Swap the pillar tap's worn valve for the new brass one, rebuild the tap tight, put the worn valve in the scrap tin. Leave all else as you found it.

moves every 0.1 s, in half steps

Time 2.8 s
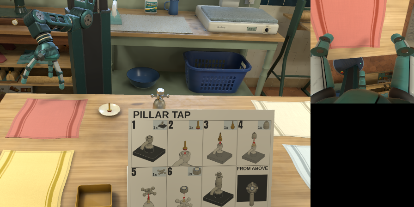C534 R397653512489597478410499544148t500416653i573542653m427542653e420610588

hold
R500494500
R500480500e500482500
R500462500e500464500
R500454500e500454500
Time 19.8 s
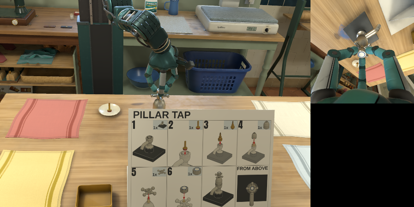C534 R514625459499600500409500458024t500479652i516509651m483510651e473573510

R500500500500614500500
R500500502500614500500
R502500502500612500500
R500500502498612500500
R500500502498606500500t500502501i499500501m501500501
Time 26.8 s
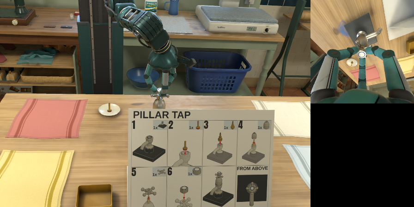C534 R514625459500600500420500440023t500479652i516509651m483510651e474569508

R498500502500610500500
R500500502500614500500
R500500500498614500500t500501499i500500499
R502500500498612500500
R502500502498612500500
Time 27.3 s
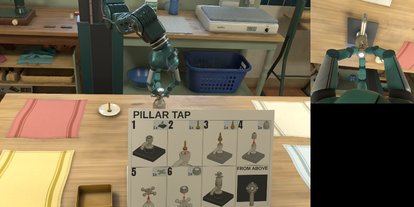C534 R513625459500600500407499536024t500479651i516509651m482510651e470585521

R500500502498606500500t500498501i500500502m501500501
R502500500498570498500t500497501i499499502m498501501
R502500500500528498500
R500500500500508500500t500499501i500500499m501500500
R500500500500496502500t500506498i493496496m508495496
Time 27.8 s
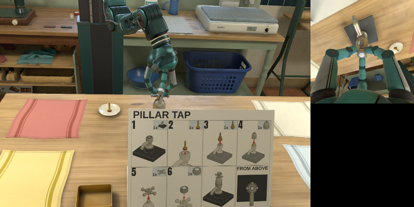C534 R514625459500600500430500572026t500476652i516509652m481511652e471588527

R500500500500456502500t500512495i486492492m516491492
R500500500500412500500t500515494i482490490m519489490
R500500500500390498500t500511495
R500498498502386498500m516491491
R500498498502386500500
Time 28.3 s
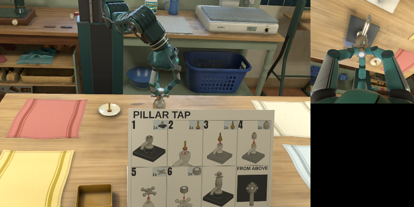C534 R514625459500600500400500499019t500481651i514508651m485509651e470583519

R500500500500386500500
R500498500500386500500
R500498500502394500500
R500498502502432500500
R500498502502472498500
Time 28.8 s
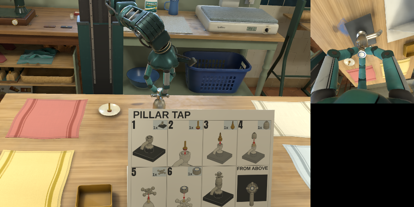C534 R514625459500600500432500426019t500481651i514508651m485509651e475567507

hold
hold
R500498504500500502500t500508496i488493493m512493493
R500500504500506502500t500503499i496497498m504498498
R500500502500544502500t500499500i501500500m499500500
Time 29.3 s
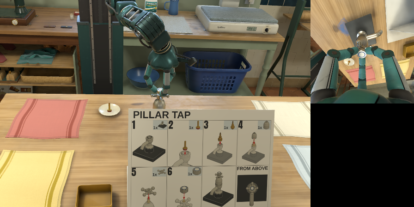C534 R514625459500600500430500428020t500480651i515509651m484509651e475567507

R498500502500586500500t500498500
R498500504500610500500i501500500m499500500
R498500502500614500500
R500500500498614500500
R502500500498614500500
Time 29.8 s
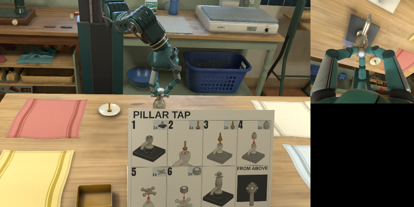C534 R513625459499600501400499507024t500478651i517510652m483510651e470583519

R502500502498614500500
R502500500498606500500t500499502i499499501m501500501
R502500500498568498500t500505502i497498501m498501501
R500500500498528500500t500499500i498499499m502499499
R500500500500508500500t500505497i491495495m509495495
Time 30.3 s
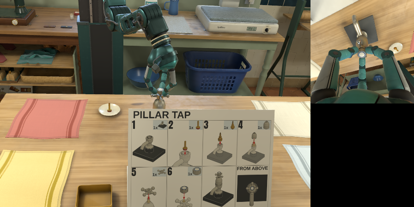C534 R514625459500600500430500571023t500479652i516509652m483510652e471588527

R500500500500496500500t500509494i485491490m516491491
R500500500500456500500t500504498i492495496m509495496
R500500500500412502500t500504498i490494495m510494495
R500498500500390500500t500506497i489494494m512493494
R500498500500386498500t500508497i487492493m513492493
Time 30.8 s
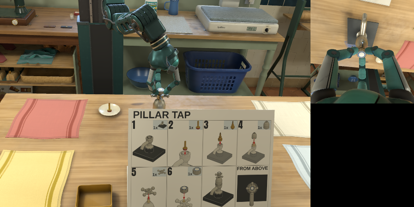C534 R514625459499600500404499529020t500480651i515508651m485509651e470585522

R500500500502386498500t500509496i485491491m515492492
R500498500502386500500t500510495i484491490m516491491
R500498502500386500500
R500498502500394500500t500507497i488493494m512493494
R500498502502430500500t500502499i496498498m504498498
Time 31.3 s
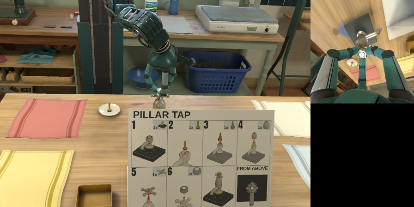C534 R514625459500600500429500429019t500480650i515508651m485509651e474570508

R500498504502478500500t500499500i501500500m499500500
R498498502500540500500t500499500
R498500502500586500500t500499500
R500500502500610500500
R500500502500614500500
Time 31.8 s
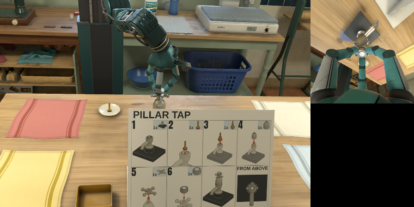C534 R514625459499600500403500477023t500479651i517510652m484509651e472577513

R500500500500614500500
R500502500498612500500i498499499
R502500500498614500500
R502500500498606500500t500496502i502501501m497502501
R502498500498568500500t500502500i495497498m504497498
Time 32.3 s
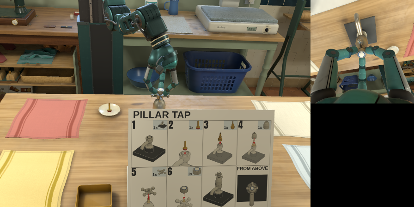C534 R514625459500600501421499562024t500478651i516509651m483510651e471588525

R502500500498528500500t500508497i488493494m512493494
R500502500500508500500t500514494i482490490m518490490
R500500500500496500500t500511495i484491491m516491491
R500500500500456500500
R500500500500414500500
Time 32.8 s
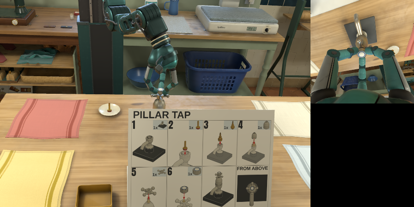C534 R514625459500600500422500563019t500480650i514508651m485509650e471588526

R500500498500390500500
R500500500500386500500
R500500500500386500500
R500500500502386498500
R500500500502386500500
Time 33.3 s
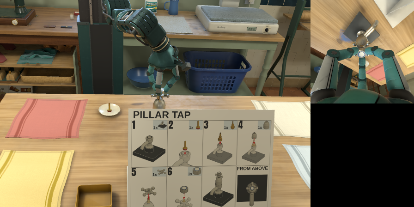C534 R514625459500600500409500459019t500480650i514508651m485508650e472577514

R500500502502394500500t500507497i488493494m511494494
R500500502502430500500t500502499i496498498m504498498
R500500502502478500500t500499500i501500500m499500500
R500500502500540500500
R500500502498586500500
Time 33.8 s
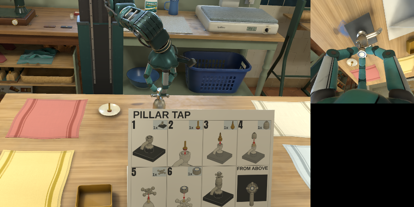C534 R514625459500600500420500440023t500479651i516509651m484509651e475569508

R498500502500610500500
R500500502500614500500
R500500500500614500500
R500500500498614500500i498499499
R500500500498614500500i497498499
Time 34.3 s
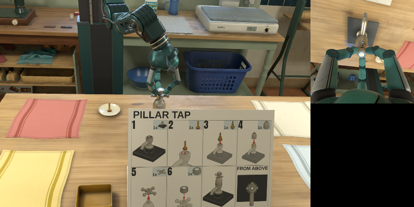C534 R513625459500600501407499537023t500479651i516509651m484509651e470585521

R502500500498606500500t500496502i502501501m497502502
R502500500498570500500t500502500i496498499m504498499
R502500500498530500500t500508497i489494495m511493495
Rt500514494i483490490m517490490
R500500500500494500500t500509496i487493493m513492493
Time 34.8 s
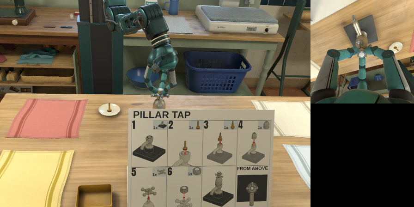C534 R514625459500600500430500571019t500481651i514508650m485509651e472588527

R500500500500456500500t500505498i491495495m510494495
R500500500500414500500
R500500500500390500500t500506498i490494495
R500500500502386500500t500508496i488493493m512493493
R500500500502386498500t500510495i486492492m514492492
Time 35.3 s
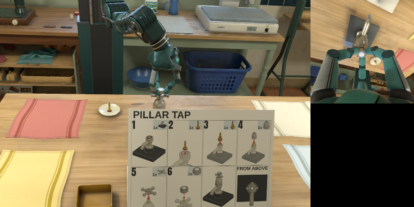C534 R514625459499600500400499499019t500480651i514508650m485509651e470583519

R500500500502386498500i485492492
R500498500500386500500m514492492
R500498502500394500500
R500498504502432500500
R500498504502472500500
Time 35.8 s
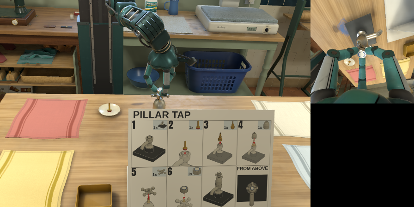C534 R514625459500600500431500427019t500481650i515508651m485509650e475568507

hold
hold
R500498502500500500500
hold
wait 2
R500498504t500508497i487493493m513493494
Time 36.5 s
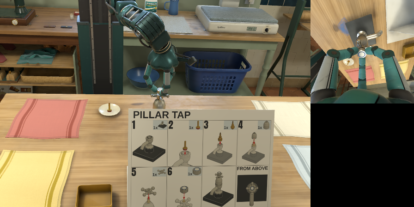C534 R514625459500600500434500425019t500481650i515508651m485509650e475566506

R500500504500508500500t500503499i494497498m505497498
R500500504500546500500t500499500i501500500m499500500
R500500504500588502500
R500500504500612502500
R500500502498616500500
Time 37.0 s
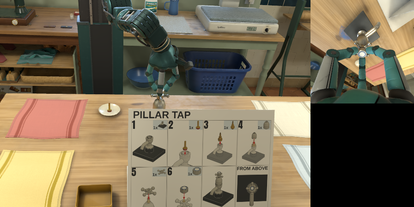C534 R514625459499600501406499466023t500479651i517510652m484509651e472576513

R500500502498616498500
R502500502498616498500i498499499
R502500500498616500500i497498499
R502498500498610500500t500496502i502501501m499500502
R502498500496572498500m501499502
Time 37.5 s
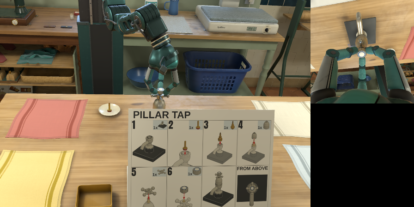C534 R514625460499600502420498561023t500478651i517510651m484509651e471587525

R502498500496532498500
Rt500500501i500500501m501500500
R500500498500496500500t500507498i492495497m507496496
R500500498500456500500t500513495i485491493m514492492
R500498498500414500500t500516493i481489489m518490489
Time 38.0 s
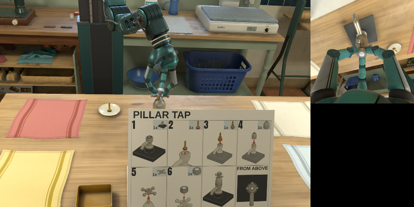C534 R514625460499600501422499562021t500479652i516509652m486508652e471588526

R500498498500392498500t500511495i484491491m515491491
R500498498500388498500t500512494i483490490m516491490
R502498498500386498500
R502498498502386498500
R502496500502386500500
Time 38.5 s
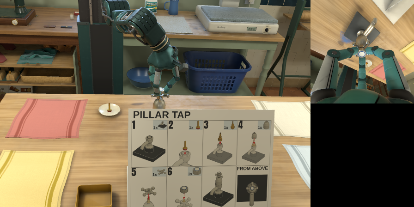C534 R513625459500600500405499469019t500480651i515509651m487508651e472578514

R504496500502392500500t500509496i487493493m512493493
R504496502502430498500t500503499i495497498m504498498
R504496504500478498500t500499500i501500500m499500500
R502498504500538500500t500499500i501501500
R502498502500586502500t500499500m499500500
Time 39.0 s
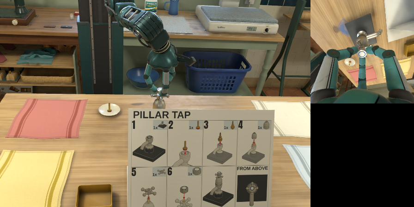C534 R514625459500600500430500428022t500479651i517510652m485509652e474570508

R500500502500610502500
R500500502500614500500
R500502502498614500500t500501500m501499499
R500502500498614500500
R502500502498612500500
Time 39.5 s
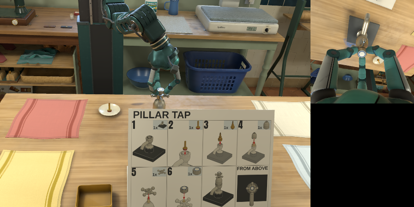C534 R514625460499600501404499527023t500478652i518510652m484509651e470585522

R502500500498604500500t500498501i499499501m498501501
R502500500498568500500i497498501
R500500500500530500500t500502499i497498498m503498499
R500502500500508500500t500509497i490494494m511494495
R500502500500496500500t500514494i484490490m518490490
